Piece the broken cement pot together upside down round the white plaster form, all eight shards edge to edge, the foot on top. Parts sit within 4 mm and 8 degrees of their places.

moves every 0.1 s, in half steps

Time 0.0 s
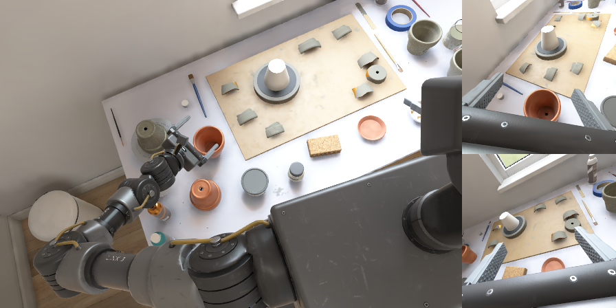C569 R610732377453542577588521543110e670700266 L450742359543549576566541437110e399673259

hold
R483514492498492493500 L520510500490492490500
R456538481496482482500 L547526501474482472500
R441556475495476476500 L569536502464476462500
R435562473495472474500 L574538502459474461500
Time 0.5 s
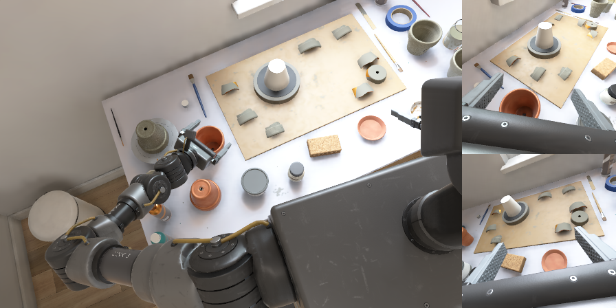C569 R601740373449550570584511553110e668703269 L461748360544554572579514441110e401677262

R436562471494472472500 L556528500468480470500
R438558470494472472500 L526514499484490485500
R453542476496478479500 L506504499
R477520487
hold
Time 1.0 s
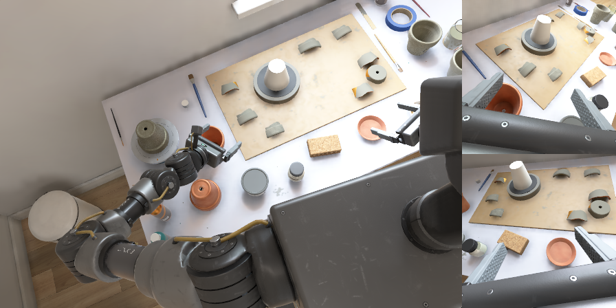C569 R589751368447561559574500567110e664708275 L466750360545558569584500446110e404681265

hold
hold
hold
hold
B502500497
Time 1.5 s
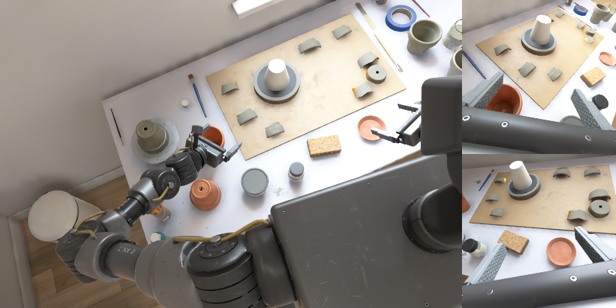C569 R589751368447561559574500567110e664707275 L466750360545558568584500445110e404681265

B506500487
B513500474
B519499462
L502502507 B524499451
R502502504 L502502507 B529499443
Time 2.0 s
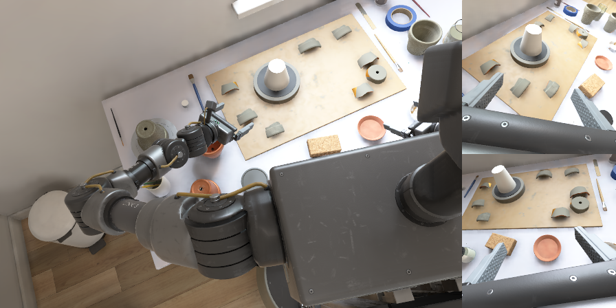C569 R602750371456561565583500556110e664707270 L479750379553557562576500435110e404681290

B533498436
B535498429
R503502500 B536497427
L503500500 B538497425
B538497426
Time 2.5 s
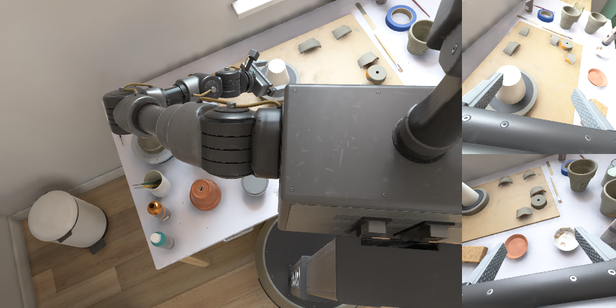C569 R630751371475561575595500531110e661707258 L514750414569557545555500416110e416681348

B535498432
B533498436
B529498442
B524499451
L498498496 B519499463
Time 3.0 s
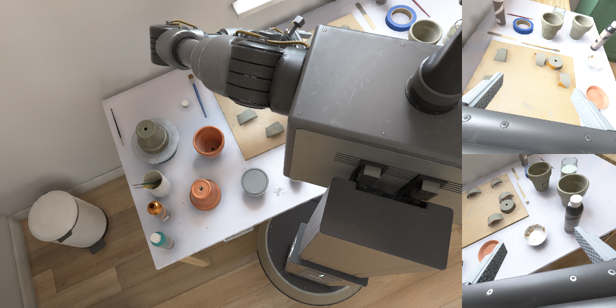C569 R651751367492561579600500510110e656707249 L547750435577558528535500406110e439681393

R498498499 B514499474
R497498500 B507499486
L494498498 B502500497
R497498498 B500500505
B500500512
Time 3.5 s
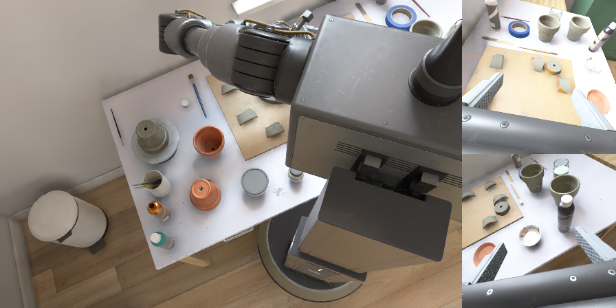C569 R653750367494561579600500507110e655707248 L551750437577558527532500405110e444681402

B499500519
B499500525
R499500502 B500500530
B500500536
R499498502 L498500499 B500500542
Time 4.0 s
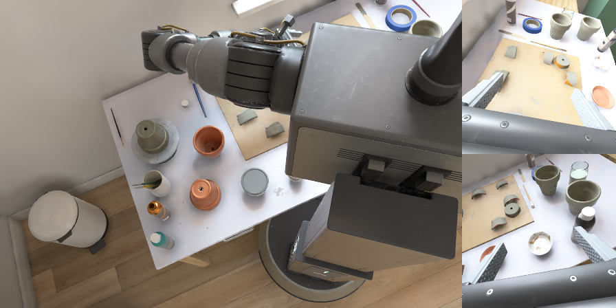C569 R645751379485561578598500518110e660707259 L535750436574558535543500410110e435681390

B500500548
R499500502 L497500500 B500499552
L497500500500498500500 B500499557
B500499561
B500499566
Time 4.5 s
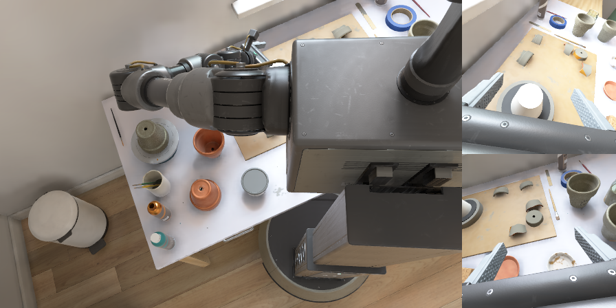C569 R626751397469561573592500539110e666708282 L506750429564558551562500422110e419681363

R498500499500498500500 B500499569
B501499573
B501499576
B500499579
B500499580
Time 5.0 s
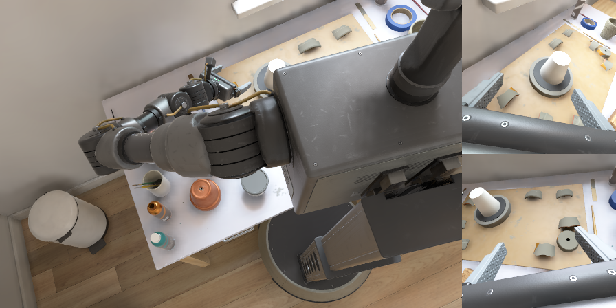C569 R595751414449561560576500565110e667708315 L472750410547558567582500443110e407681323

L500498497 B500499582
B500499582
B501499584
B501499583
B501499583
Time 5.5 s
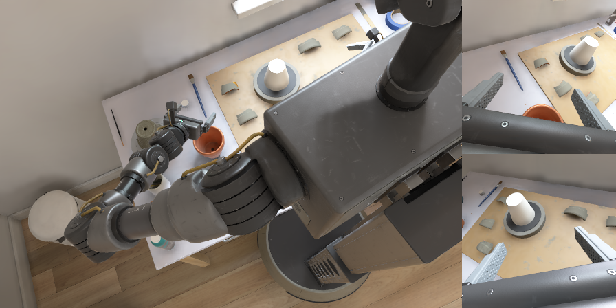C569 R557751421433561541552500585110e657707350 L441750379523558578596500472110e407681275

B500499582
B500499582
B501499580
B501499577
B501499575
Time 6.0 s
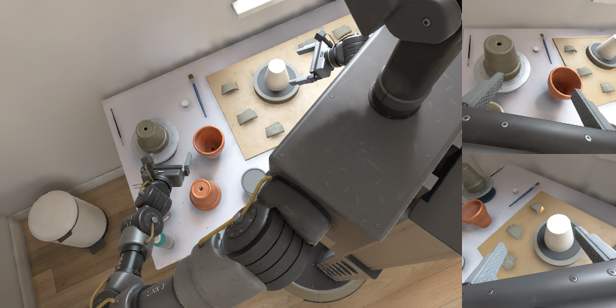C569 R521751416423561519523500597110e637707380 L423750341498558582600500502110e422681232

B501499571
B501499568
B501499566
B501499559
B501499555
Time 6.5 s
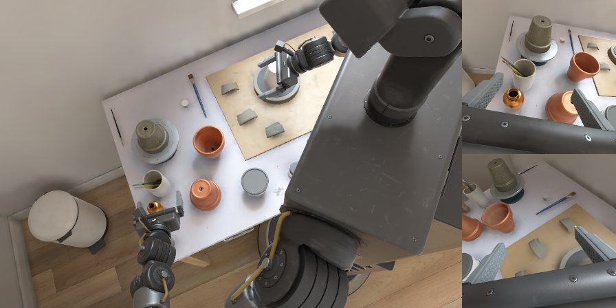C569 R493751405421561499499500600110e614708398 L417750307478558579596500527110e444681200

L500500503 B501499550
B501499546
R502500501 B500499541
B500499534
B501499528
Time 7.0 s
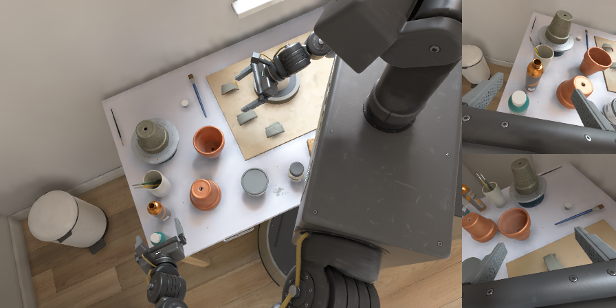C569 R478751394422561487483500599110e597707407 L418750286466558574591500542110e463681184

R502500501 B501499521
B501499517
R500500503500502500500 L499500504 B500499511
hold
hold
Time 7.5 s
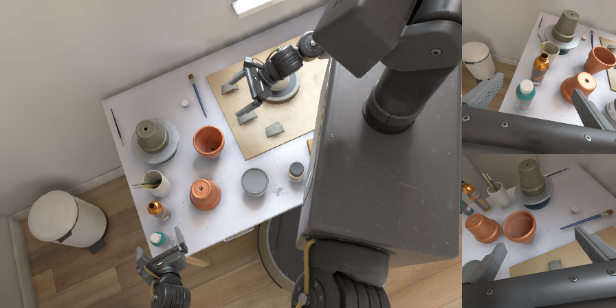C569 R474751391423561484479500598110e591707409 L419750280463558573589500546110e469681179

hold
L500500500500502500500
hold
hold
hold
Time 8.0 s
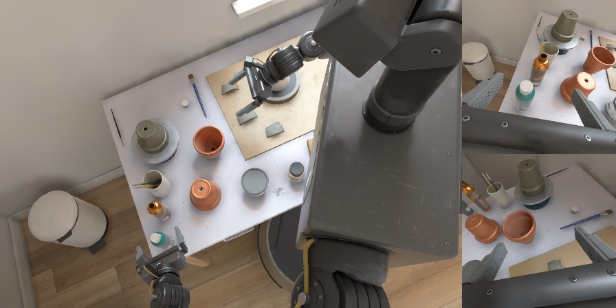C569 R474751391423561484480500598110e591707409 L419750280463558573589500545110e469681179

R507522508504504475485 L530486468498484499490 B500500500
R513546515508510450500 L560476435497468498500
R515552519508518440500 L575482419497460498500
R515550517508524440500 L576496417497460498500
R512544517505528444500 L572512419497460498500
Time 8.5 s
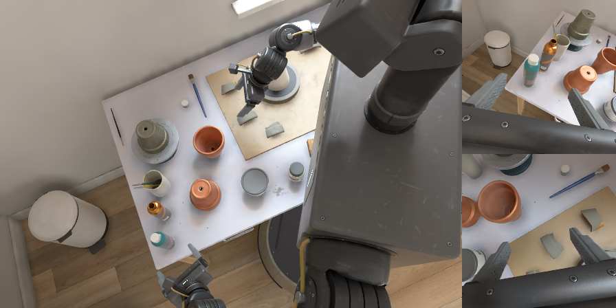C569 R477762394454589496494501600095e572708422 L435747263446561558573500568100e482677167

R509538517502528448500 L564524426497462498500
R503524515500526457500e337462554 L545522449498474499500
R504510511500524464500e353426576 L518510476
R509504515499522469500e372412571
R509504512496524469500e389420549
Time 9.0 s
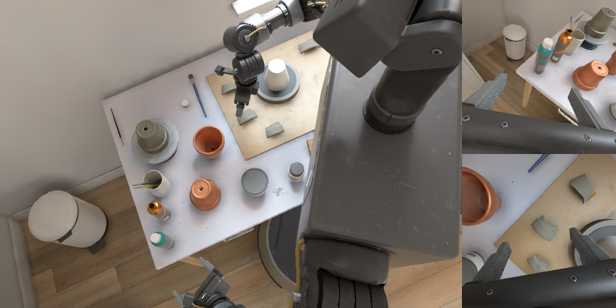C569 R478766396482598502514501599095e535696436 L442750255438561549562500578100e492678164

R509504512492532464500e397430529
R508504509489540459500e405436515 L501500498
R507506508484546458500e422446506
R506510505480548460500e440456502
R505520504478548463500e456468499
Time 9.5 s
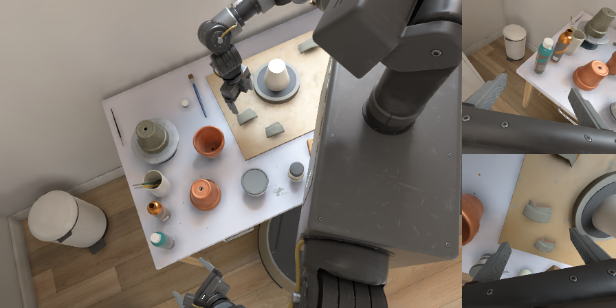C569 R480768399517598489552501585095e514681440 L442751255438561549562500578100e492678164

R502528504477550467500e465476496
R502542504475552471500e473490492
R502556504474550475500e486514482
R502576501473550479500e491544465
R501586498475548483500e483554449
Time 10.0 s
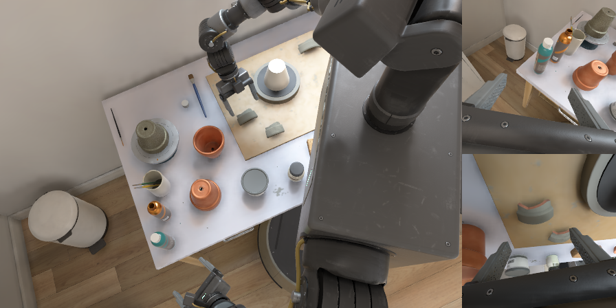C569 R481784399527585456585500553095e508682436 L442751255438561549562500578100e492678164

R502560501485532491500e488538463
R499522504e495514486
hold
R500500500
hold
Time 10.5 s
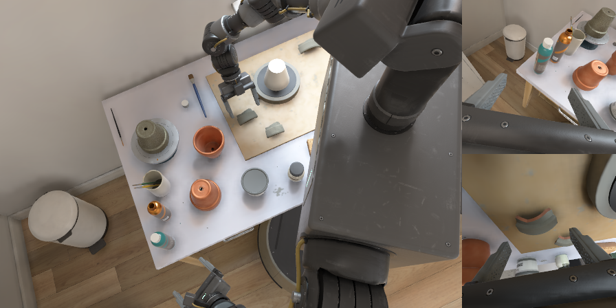C569 R480789400525583450590500545095e506687431 L442751255438561549562500578100e492678164

R502516494
R507540485500498500500
R507548480
R504534488
R500518497
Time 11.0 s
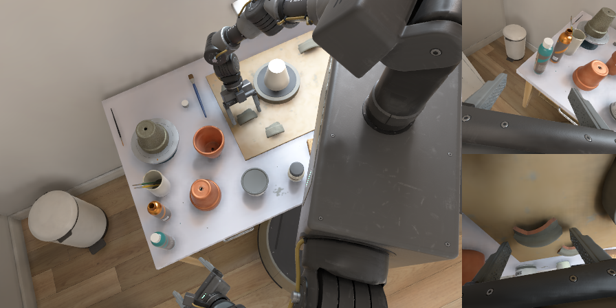C569 R481797397525583450589500545095e504692424 L442751255438561549562500578100e492679164

R502510501
R502506501
hold
hold
hold
R500500500500500500460
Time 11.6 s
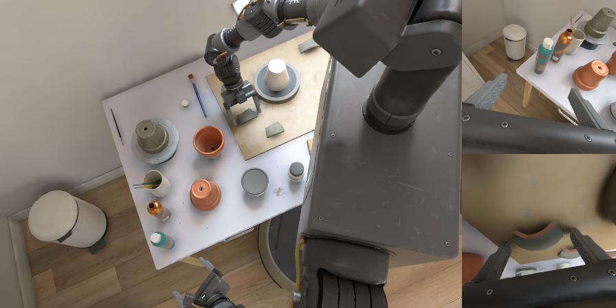C569 R482798397525583450589500545095e503693423 L442751255438561549562500578100e492678164

R500500500500500500460
R500500500500500500460
R500500500500500500460
R500500500500500500490
R500500500500500500490
R500500500500500500490
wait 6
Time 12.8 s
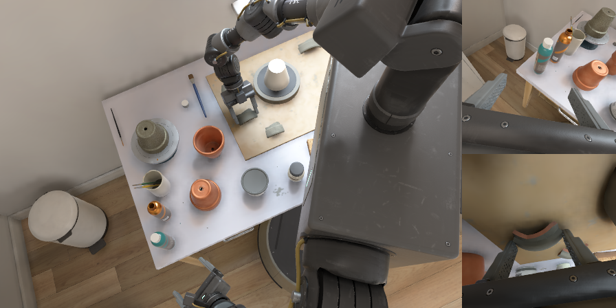C569 R482798397525583450589500545074e503693423 L442751255438561549562500578100e492678164

R503472500500498500500
R509446495502492501500
R531444486510476507500
R556454473516460512500
R573468470519452515500
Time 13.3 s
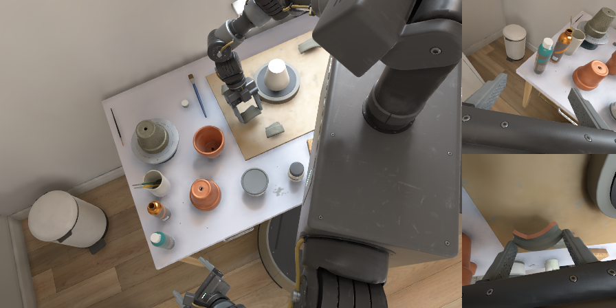C569 R488788394529587460581501559074e511687435 L442751255438561549562500578100e492679164

R580478471518448516500
R584486479518446519500
R587488489516448522500
R588492500513448525500
R591494509512448527500
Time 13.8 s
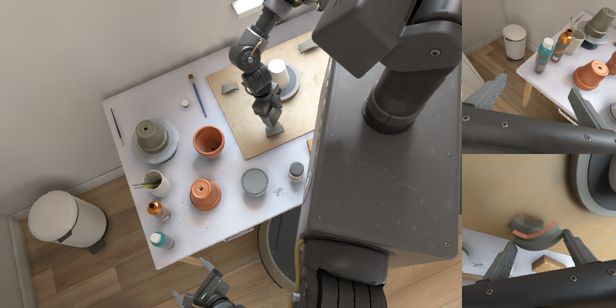C569 R510784390523597488544501590074e522685442 L442751255438561549562500578100e492678164

R590496524510450530500e578480537
R587496534508452532500
R578498543504456531500
R569498548501460531500
R557498557498464532500
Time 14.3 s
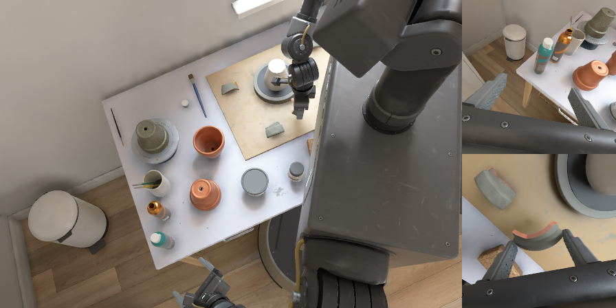C569 R531783398499600499503501600074e548676452 L442751255438561549562500578100e492678164

R550498569499464534500
R539500578498464536500
R529500590495464539500
R516502598491466541500
R500502601487466543500
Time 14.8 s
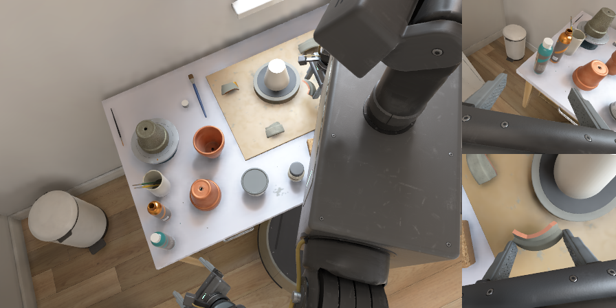C569 R541783419470595490472501596074e567662457 L442751255438561549562500578100e492678164

R483502601483470545500
R463502595482474547500
R445504581480478545500
R434508553482484539500
R435512526487490530500
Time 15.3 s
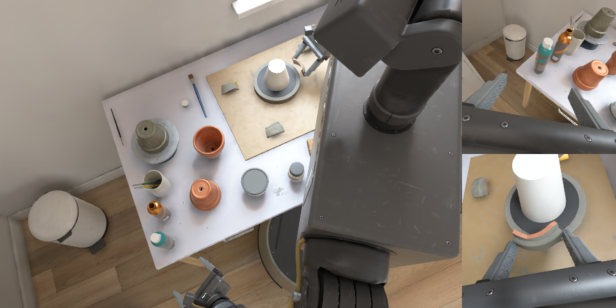C569 R533784440443576468452500587074e568670453 L442751255438561549562500578100e492678164

R442514501492496517500
R460514487498500506500
R477510487
hold
hold
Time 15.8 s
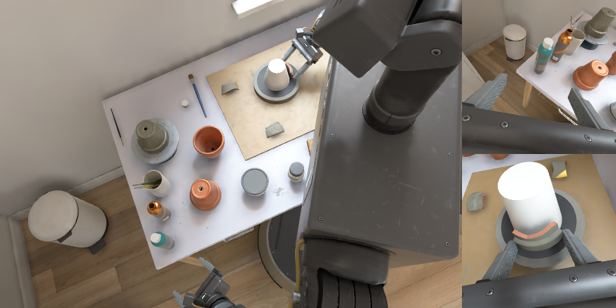C569 R522787440436567463449499586074e566678450 L442751255438561549562500578100e492678164

hold
R494502498
R488504493
R488508493
R492508497
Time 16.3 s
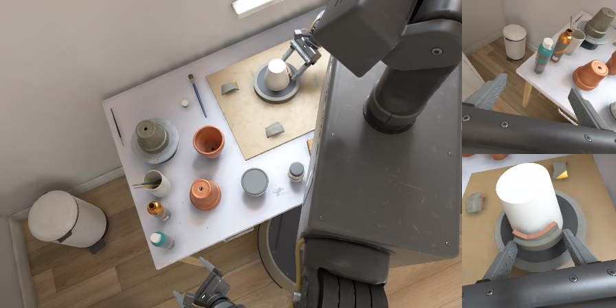C569 R520788439436567463449499586074e565678450 L442751255438561549562500578100e492678164

R498506499
hold
hold
R501502498500500500512
hold
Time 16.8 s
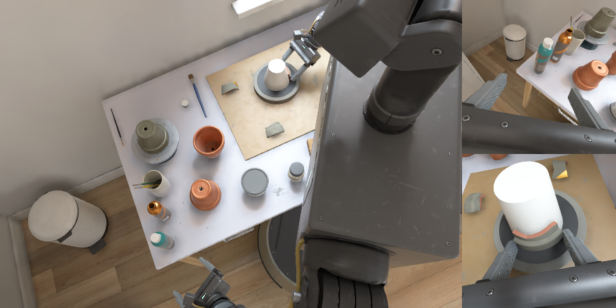C569 R520789439436567463449499586078e565679449 L442751255438561549562500578100e492678164

hold
hold
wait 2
R506498505
R519494512
R533488520
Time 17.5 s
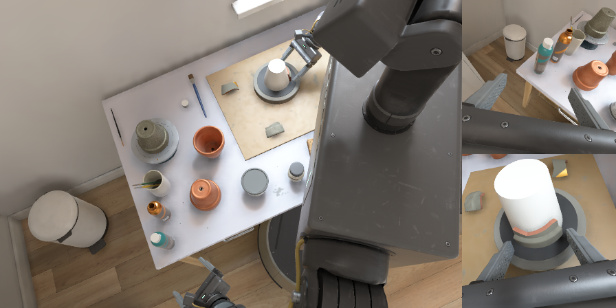C569 R521789439436567463449499586086e566679449 L442751255438561549562500578100e492678164

R542484524
R535486520
R520492510
hold
hold
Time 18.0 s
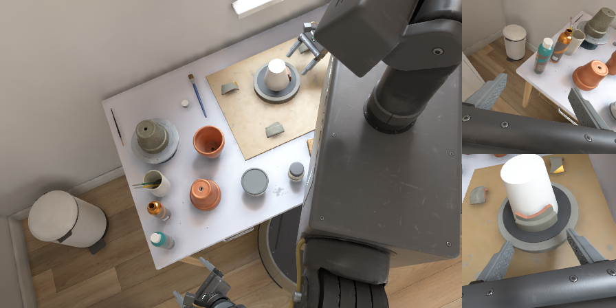C569 R528786443436567463449499586086e569677449 L442751255438561549562500578100e492678164

hold
R529496522502524494507
R559492545503550490500
R573490556501562488500e540480500
R573492556501564488500
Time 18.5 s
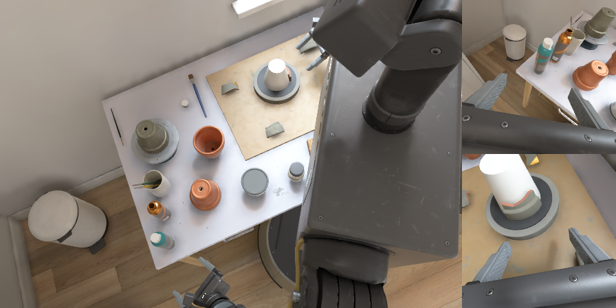C569 R538785451432572482475500597093e575674450 L442751255438561549562500578100e492679164

R571496555501564488500
R571496555501562488500
R573498556500562487500
R573500556499562489500
R573502556497564490500
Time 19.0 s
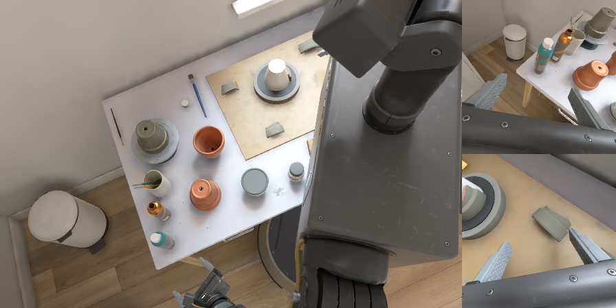C569 R557784466441579519532500595093e582670449 L442751255438561549562500578100e492679164

R570506554496562489500
R571508555494562488500
R571512555493564490500
R571520555492562491500
R567528551492558491500
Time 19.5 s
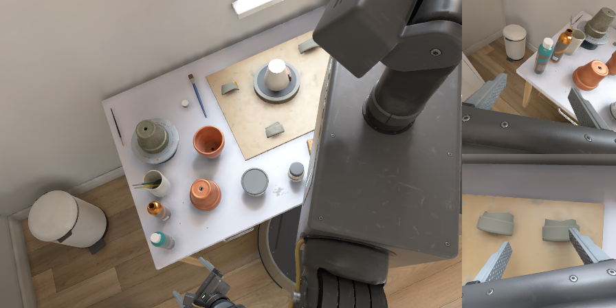C569 R575787480466585541578501563093e584667450 L442751255438561549562500578100e492679164

R544520534495538494500
hold
hold
hold
R500500500500500500500
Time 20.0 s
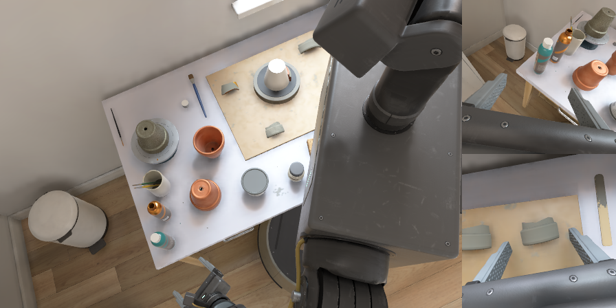C569 R581789484475586544587500549093e584668449 L442751255438561549562500578100e492679164

hold
hold
R494528508
R489552517500502500500
R491548511
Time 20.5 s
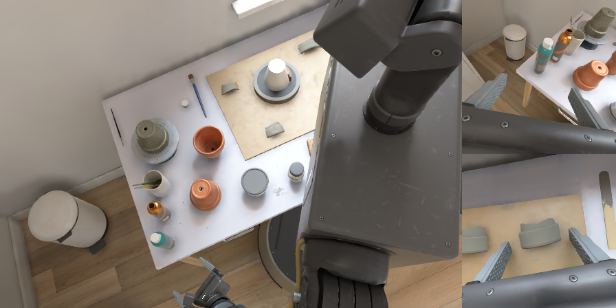C569 R580795486475586544587500549093e584674447 L442751255438561549562500578100e492679164

R496526505
R500512500
R500506500
R500504500
hold
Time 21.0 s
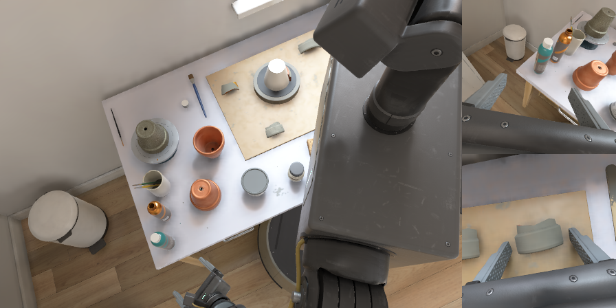C569 R579799487476586544588500548093e584678444 L442751255438561549562500578100e492679164

hold
R500500500500500500460
R500500500500500500460
R500500500500500500460
R500500500500500500460
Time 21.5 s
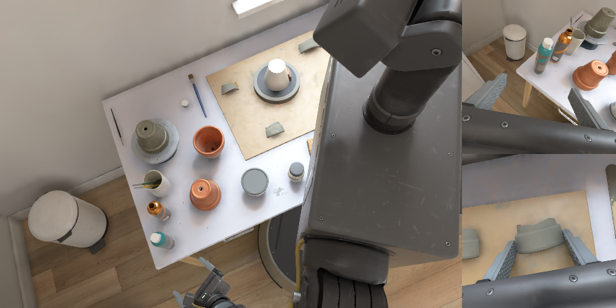C569 R579799487476586544588500548073e584678444 L442751255438561549562500578100e492679164

R500500500500500500490
R500500500500500500490
R500500500500500500490
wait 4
R497496485
R492494471
R488492463
R487494457
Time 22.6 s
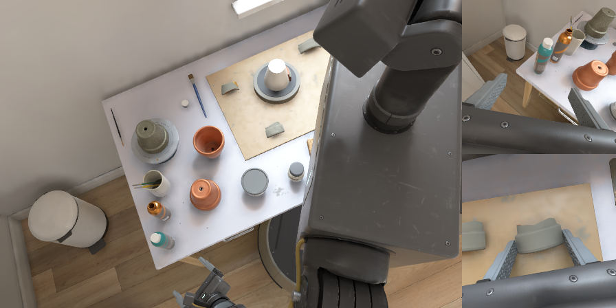C569 R578798483476586544588500548073e584676446 L442751255438561549562500578100e492679164

R483494447
R480498437
R477500432e493500502
R478500430
R478500430
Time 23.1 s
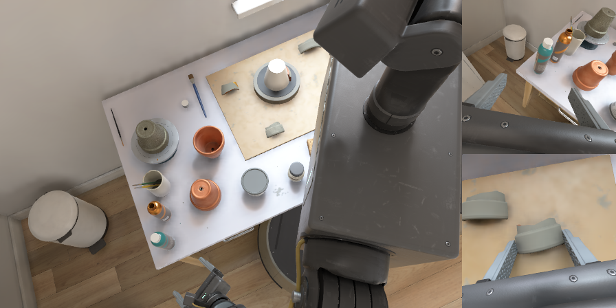C569 R573797466476586544588500548073e583675447 L442751255438561549562500578100e492679164

R480502431
R480502431
R480500431
R478500430
R476500429
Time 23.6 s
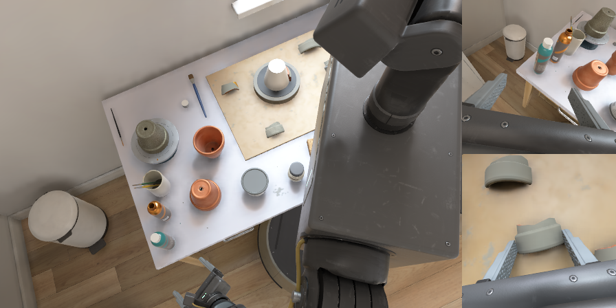C569 R567797447476587544588500548073e584679444 L442751255438561549562500578100e492679164

R477500432
R477500432
R477500432
R480500434
R485502448
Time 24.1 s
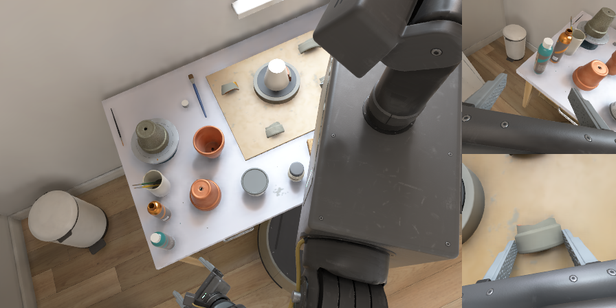C569 R562797430476587544588500548073e585686438 L442751255438561549562500578100e492679164

R488504463
R491506475
R493504480e493514490
R493504480
R495504481
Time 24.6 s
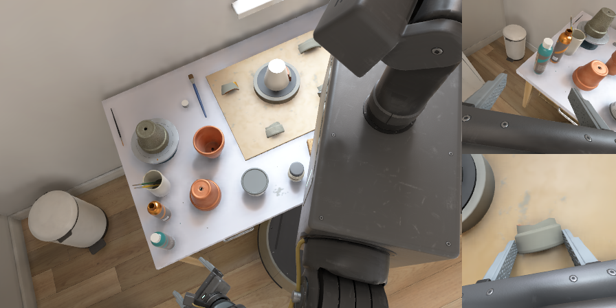C569 R559798422476586544588500548073e585691434 L442751255438561549562500578100e492678164

R497504488
hold
R500500500
hold
hold
R500500500500500500522
